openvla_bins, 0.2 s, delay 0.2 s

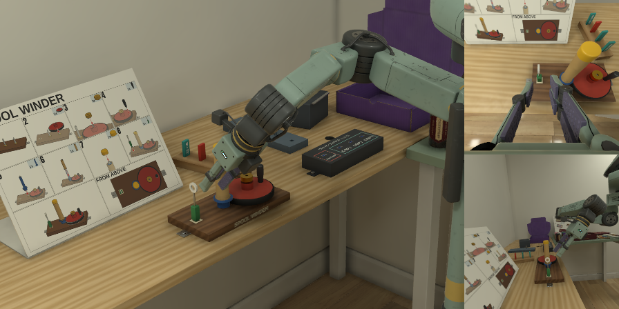R -36 52 1551, -42 54 73, 71 -31 64, 30. Base. Camera 796, -5 -91 -40

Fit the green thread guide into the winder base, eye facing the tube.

129 123 122 128 128 129 153 128 128 128
